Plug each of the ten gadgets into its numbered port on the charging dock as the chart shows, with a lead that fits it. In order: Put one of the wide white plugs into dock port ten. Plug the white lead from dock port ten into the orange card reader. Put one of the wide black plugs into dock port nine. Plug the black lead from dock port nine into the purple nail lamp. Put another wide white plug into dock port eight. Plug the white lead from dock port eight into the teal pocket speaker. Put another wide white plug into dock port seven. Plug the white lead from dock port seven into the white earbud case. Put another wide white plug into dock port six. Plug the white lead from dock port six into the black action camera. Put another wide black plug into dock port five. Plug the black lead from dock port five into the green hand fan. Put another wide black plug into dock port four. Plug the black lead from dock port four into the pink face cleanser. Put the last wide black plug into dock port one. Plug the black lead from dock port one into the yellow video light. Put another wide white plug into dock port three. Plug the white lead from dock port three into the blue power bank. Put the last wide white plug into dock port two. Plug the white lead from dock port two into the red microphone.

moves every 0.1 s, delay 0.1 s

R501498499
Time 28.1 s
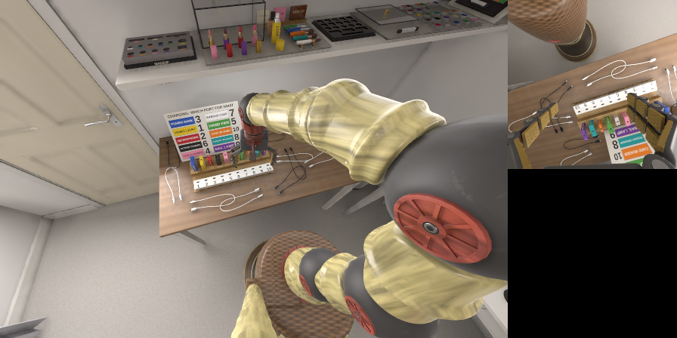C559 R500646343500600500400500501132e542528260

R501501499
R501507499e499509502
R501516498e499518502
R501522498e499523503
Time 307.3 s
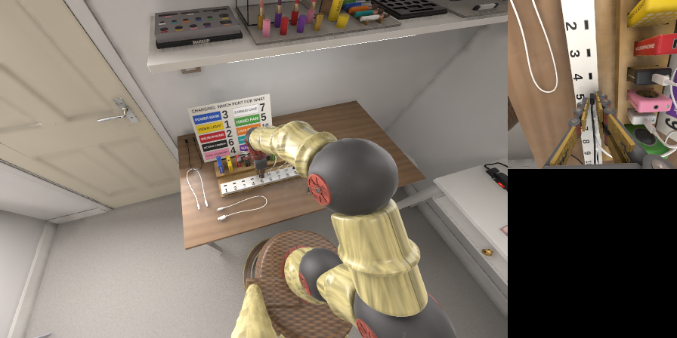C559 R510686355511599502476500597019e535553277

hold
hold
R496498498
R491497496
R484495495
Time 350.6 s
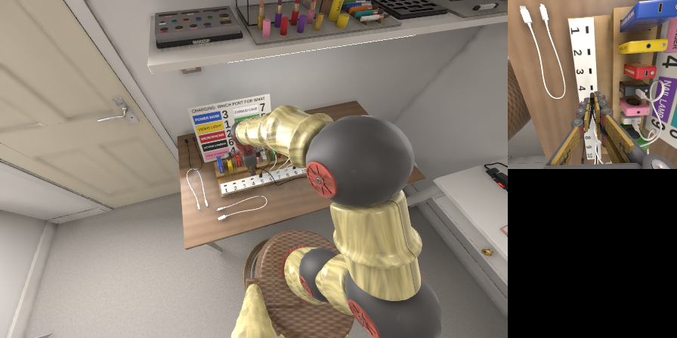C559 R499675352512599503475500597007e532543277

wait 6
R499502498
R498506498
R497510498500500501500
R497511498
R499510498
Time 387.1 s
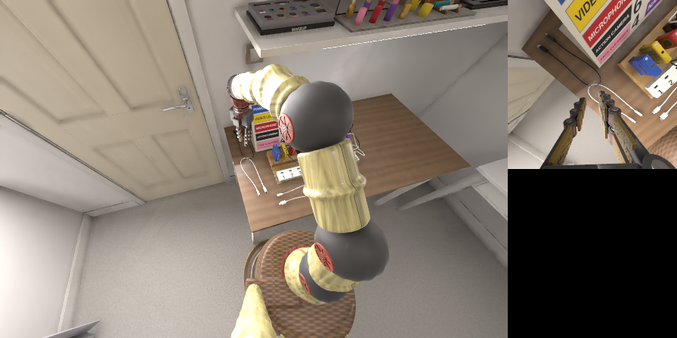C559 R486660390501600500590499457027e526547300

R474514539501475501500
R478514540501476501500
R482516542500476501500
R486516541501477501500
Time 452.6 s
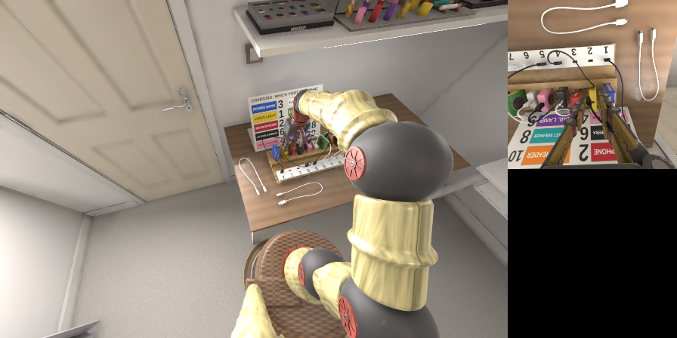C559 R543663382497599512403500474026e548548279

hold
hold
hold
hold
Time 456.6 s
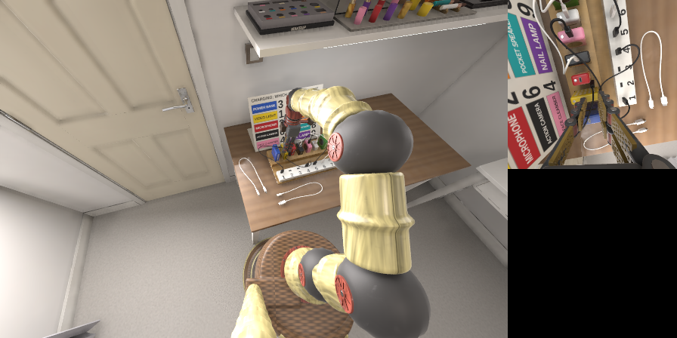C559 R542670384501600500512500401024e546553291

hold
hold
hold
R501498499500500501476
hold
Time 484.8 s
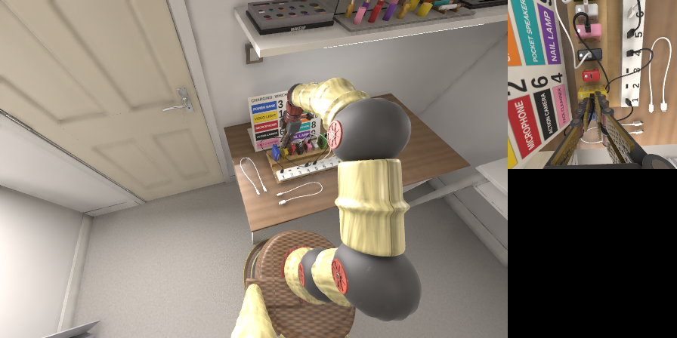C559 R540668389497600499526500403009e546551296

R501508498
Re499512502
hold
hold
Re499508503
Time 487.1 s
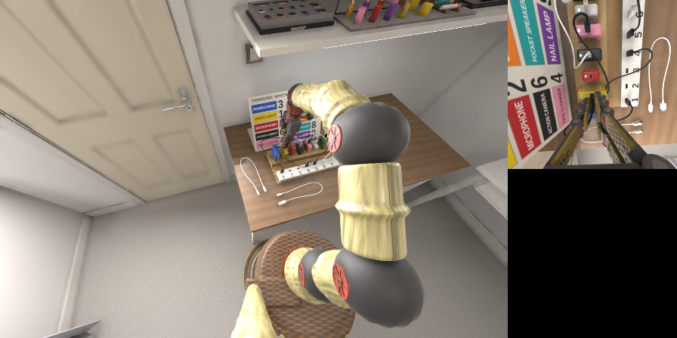C559 R540668388497600499526500403011e546552295

hold
hold
R502498499
R507497500
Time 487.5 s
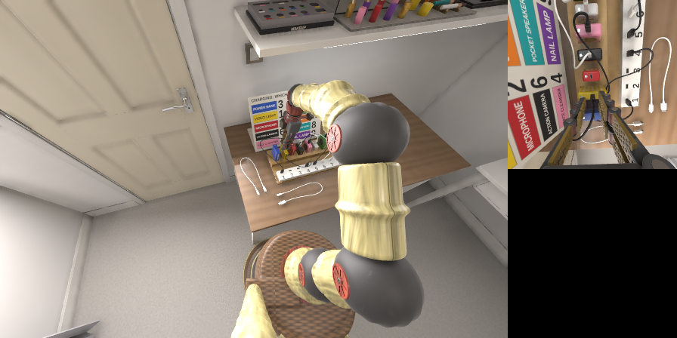C559 R540669388497600499526500403027e546552295

R513496502
R521493505
R525490506
R522489505
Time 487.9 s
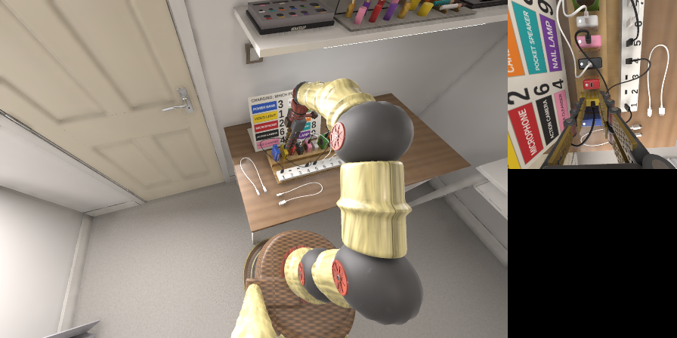C559 R547667390496600499526500403027e548552295

R515490502
R508493500
hold
hold
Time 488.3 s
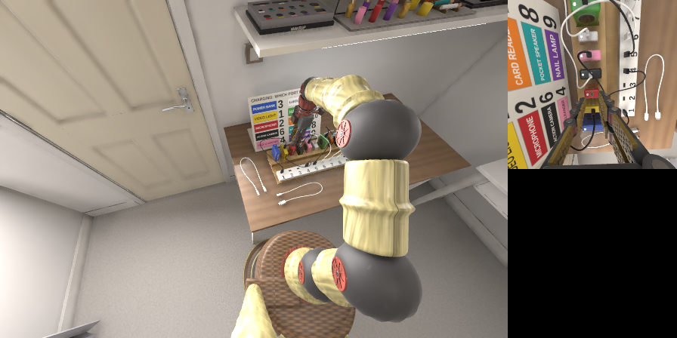C559 R552664391496600499526500403027e550552296

hold
R501494498
R502488495500501500500
R505477487500505500500
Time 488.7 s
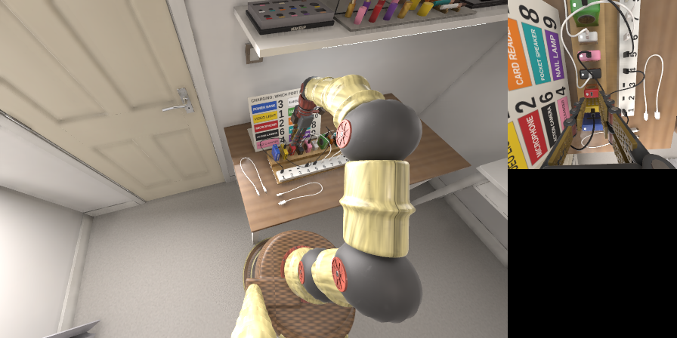C559 R552663391497600499526500403027e550552295

R507470478500509500500
R508470466500515499500
R507476457500520499500
R502485451500523499500
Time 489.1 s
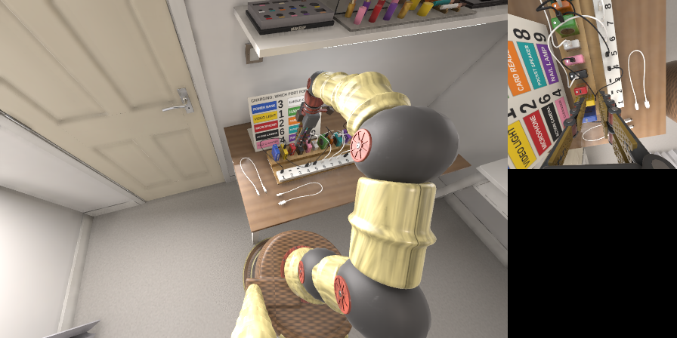C559 R554652380497600500509501400027e550546284

R496494449499525500500
R488504451499525500500
R482511454499525499500
R475517458498525499500
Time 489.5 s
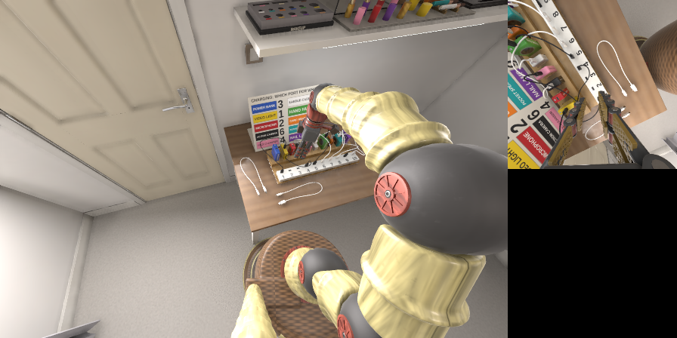C559 R551651360498600502473501404027e549541265

R469519463498525500500
R464522469499525500500
R460523475499524500500
R457524482499523500500
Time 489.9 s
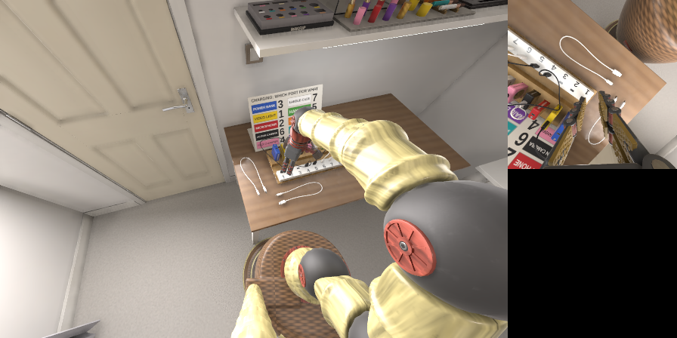C559 R537660346500600501440501420027e548541254

R456525488499523501500
R457524494500521501500
R461522497500518501500
R470518500500513501500
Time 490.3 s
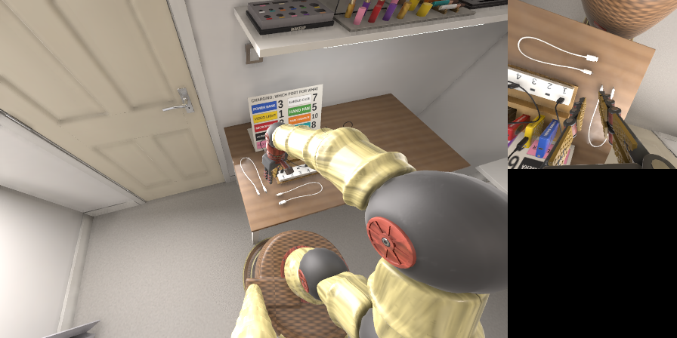C559 R519671342501600501418501443027e545542258

R479515502500508502500
R488510502
R495505501500501501500
R499501500
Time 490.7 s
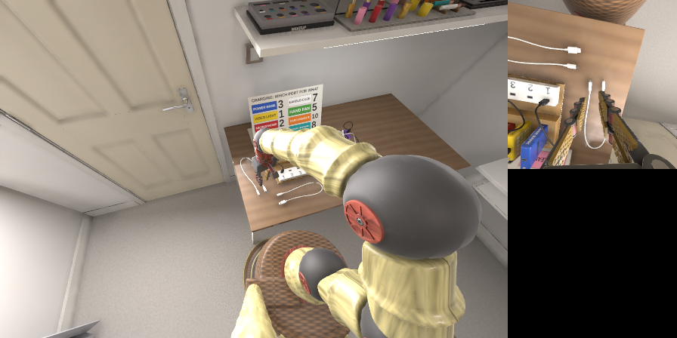C559 R511677342501600500412501452027e542545264

hold
hold
hold
R502502499500501500500
R504507499500503500500
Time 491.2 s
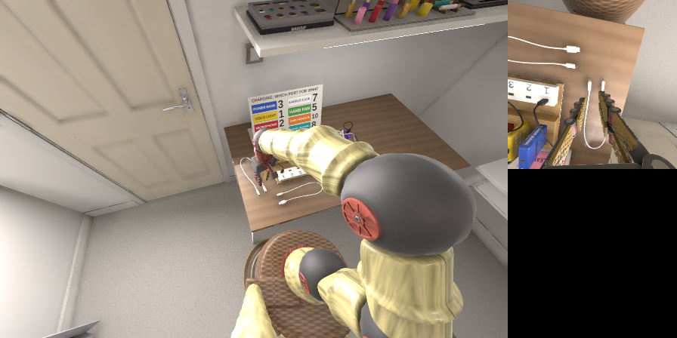C559 R511677343500600500412500452027e541545265

R505516500500504500500
R506522500500505501500
R505526500500505501500
R503526499
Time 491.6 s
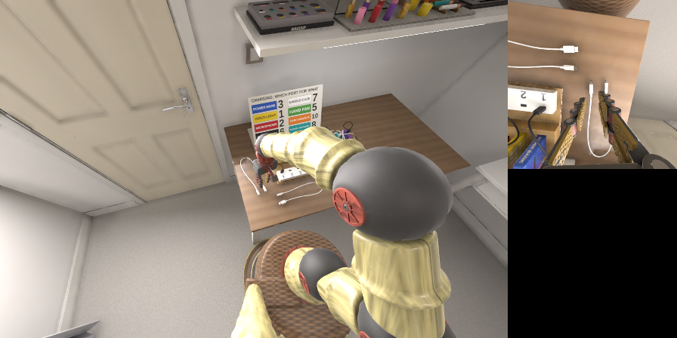C559 R512685343500600499409500458027e540547269

R502523499501501500500
R501519499
R501513499
R501508499
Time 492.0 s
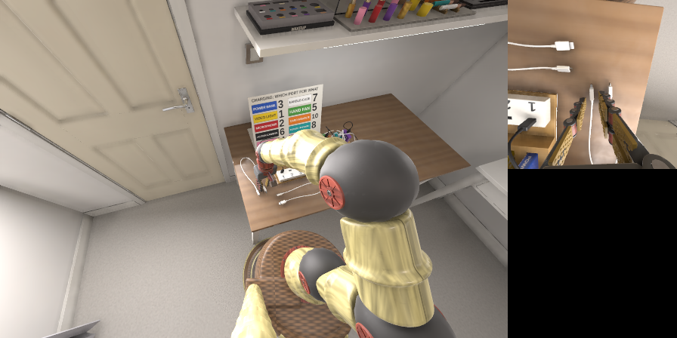C559 R513695343500600500409500459027e538550274

R501505499
hold
hold
R501499499
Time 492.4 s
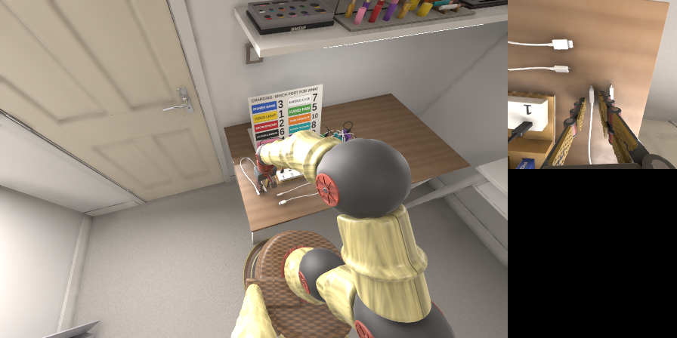C559 R513697343500600500409500459027e537552276

R501498498500500500473
hold
R501498498
hold
hold
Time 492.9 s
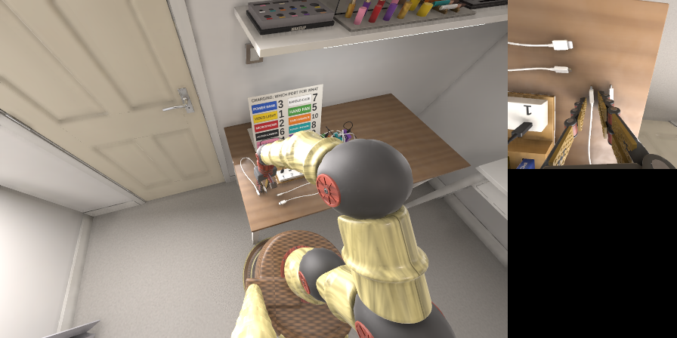C559 R513697343500600500409500459021e538551276

hold
hold
hold
hold
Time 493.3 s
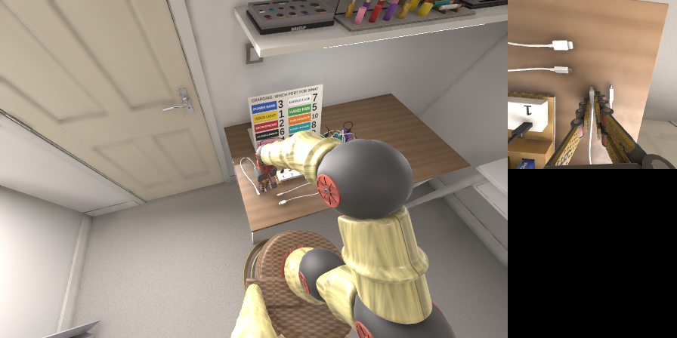C559 R513697342500600500409500459008e538551276

hold
hold
R501496499
R501491499
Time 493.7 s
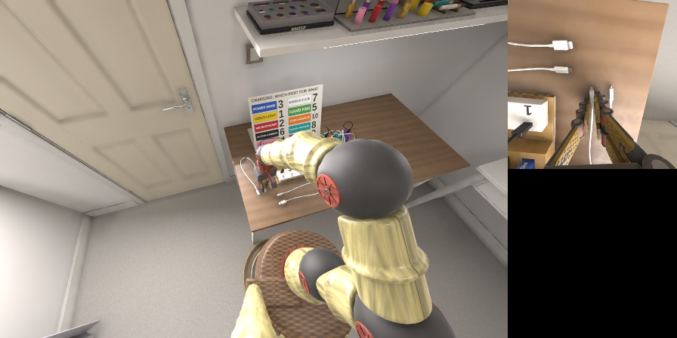C559 R513697342500600500409500459007e538551276

R501481499501499500500
R501472499502496501500
R502463499504490502500
R504459499506485504500
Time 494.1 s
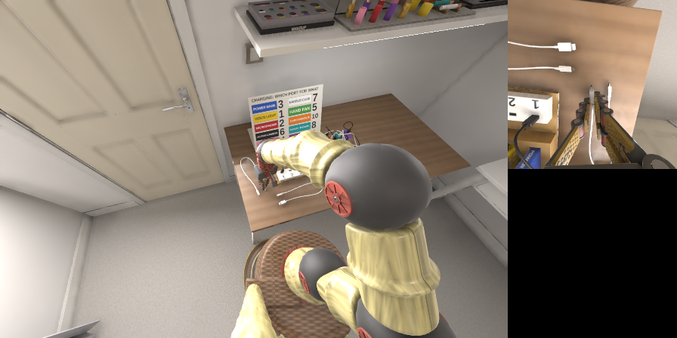C559 R513691342499600502410500457007e540548270

R506459499508480505500
R507463500509476507500
R508469502508474508500
R510475504508473510500
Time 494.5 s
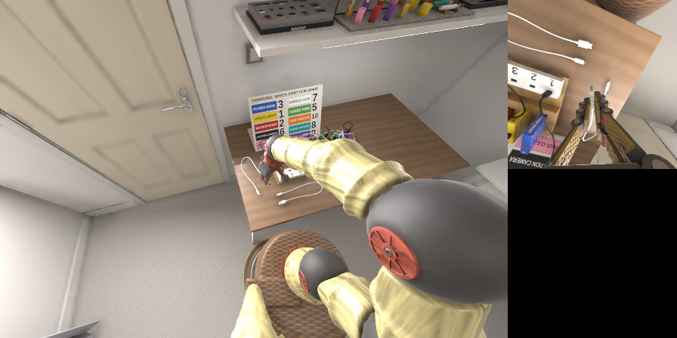C559 R515674343490599512425500434007e546543254

R511483504507473511500
R512489505506472511500
R512495507506472512500
R512501507504472513500
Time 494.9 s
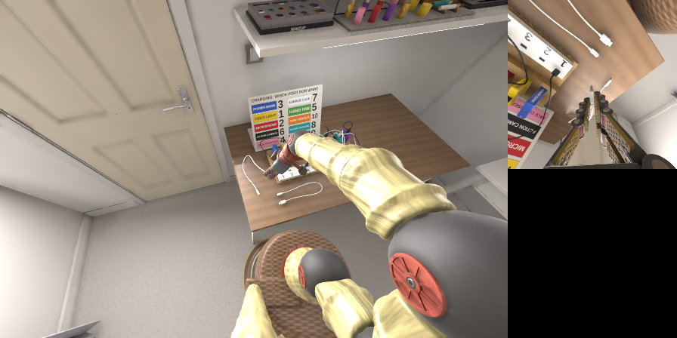C559 R519666345469594514457499410007e548544249

R510508508503472513500
R509515508502473513500
R507524508501474513500
R505529506500477512500
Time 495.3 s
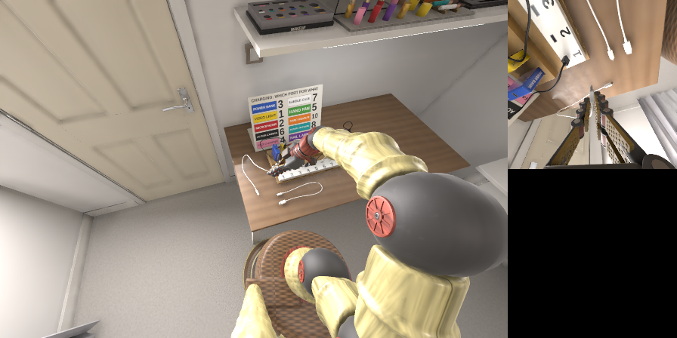C559 R523670349448586501496499400007e550549264

R503531504500482509500
R502530503500487506500
R502525501500492503500
R503518500500496501500
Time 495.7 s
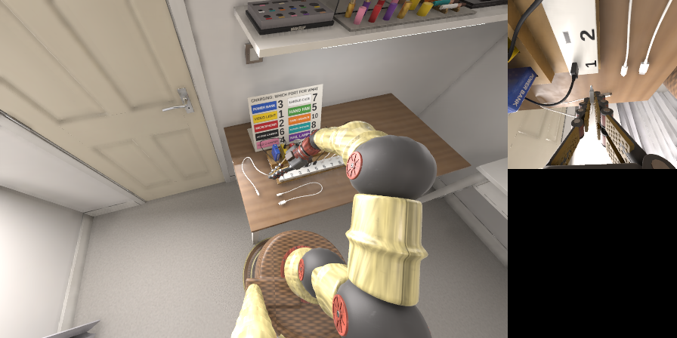C559 R524683351439577484524500403007e554559284

R503510499
R502505499
Re498515494
hold
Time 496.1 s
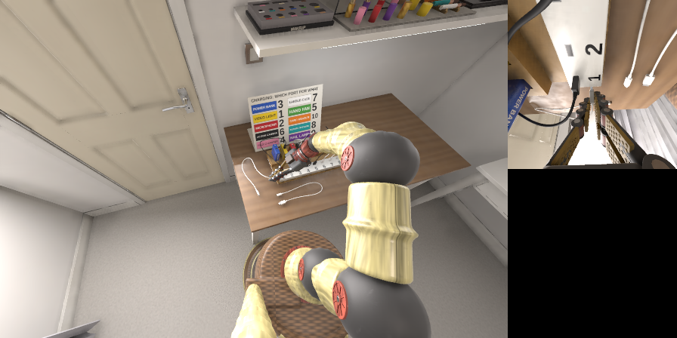C559 R525689351439577482528500404007e555563289

hold
Re500508498
hold
hold
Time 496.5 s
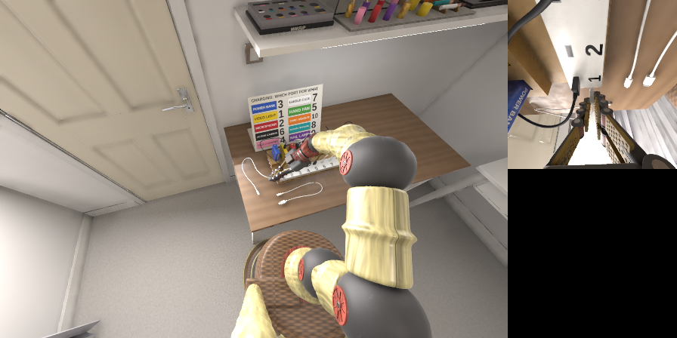C559 R525689351439577482528500404007e555565288

R502499500500500501509
R504499500
R506499501501500499500
R507499501501500497500
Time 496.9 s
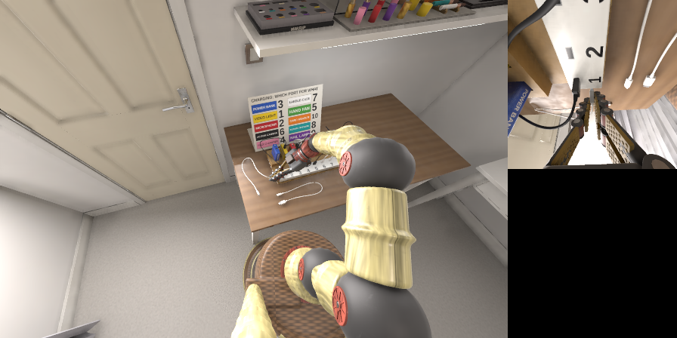C559 R526689351438576482528500404008e556565288

R505498500502500493500
R503497500504500488500e491492485
R502496500505500484500
R502496500505500483500
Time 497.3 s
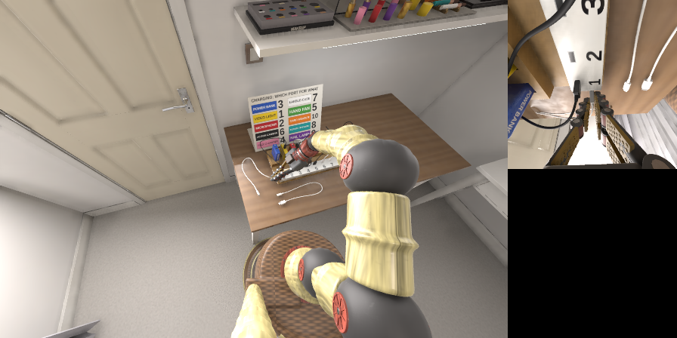C559 R528689352446582484528500404009e554563284

R502496500505500482500
R502496501506500482500
R501496500506500482500
R501497500505500482500
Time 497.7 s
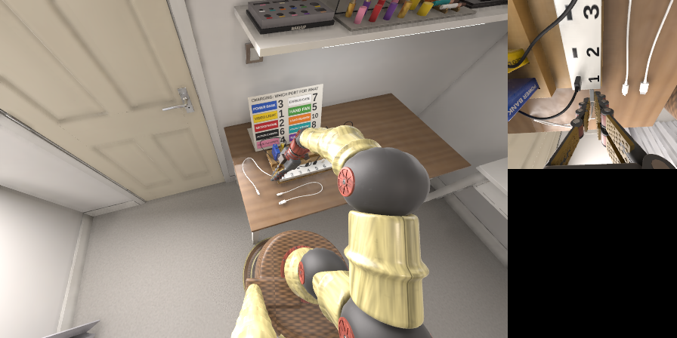C559 R528688352468594491527500404009e549558277

R500497500505500482500
R500497500505499483500
R501497499505499483500
R501497499506500483500
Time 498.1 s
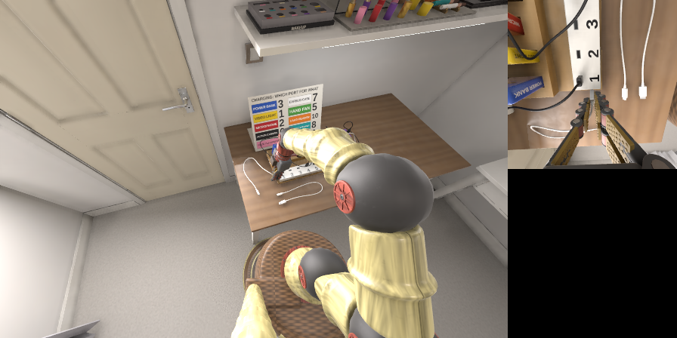C559 R527688352494600498527500404009e545555272

R501497499506500482500
R501498499505500482500
R501498500504500486500
R501498500503500490500
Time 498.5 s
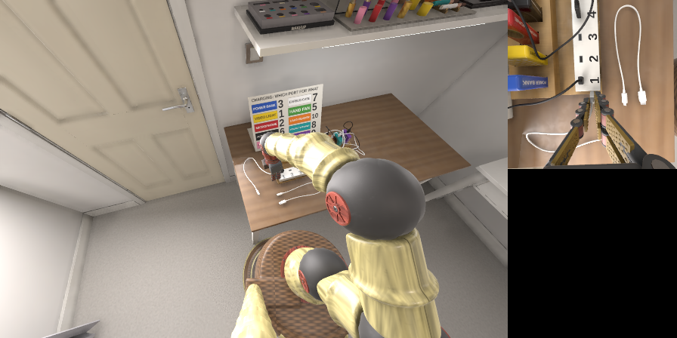C559 R527687352519598505527500404009e541555270

R502498500502500494500
hold
hold
R502499499500500500490
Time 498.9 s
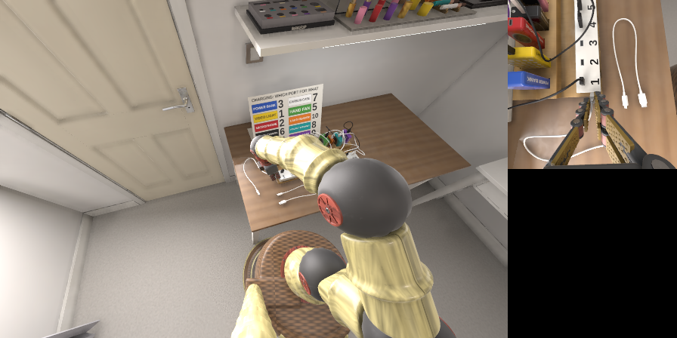C559 R527687352529595508527500404008e539556271

hold
hold
hold
hold
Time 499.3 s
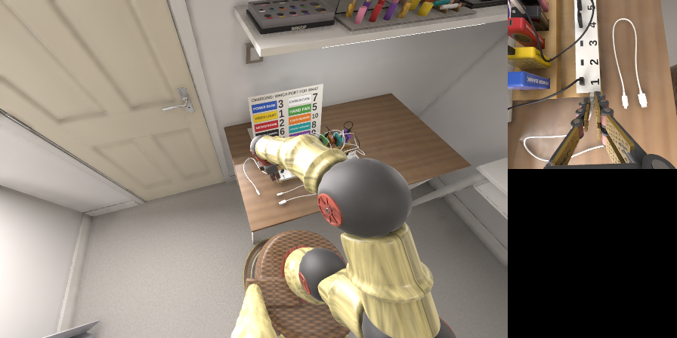C559 R527687352529595508527500404008e539556271

hold
hold
hold
R501498499
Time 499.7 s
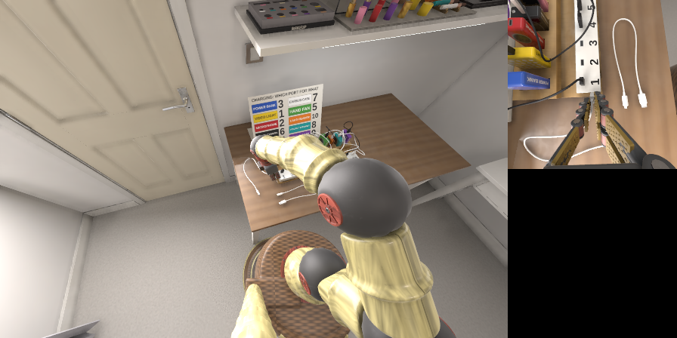C559 R527687352529595508527500404008e539556271

R499497498
R496495497
R493491497
R493488497
